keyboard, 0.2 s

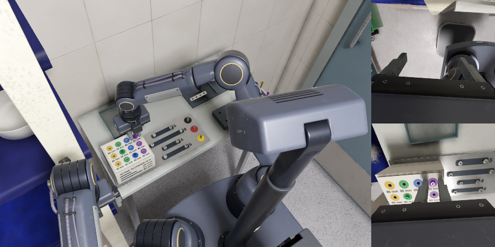R -141 980 581, 0 100 0, 85 0 52, 20. L -195 821 252, 0 100 0, 86 0 52, 110. Base. Camera 1944, 3 84 54, 100 -4 0

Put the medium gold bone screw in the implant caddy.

R> d1 r9 w1
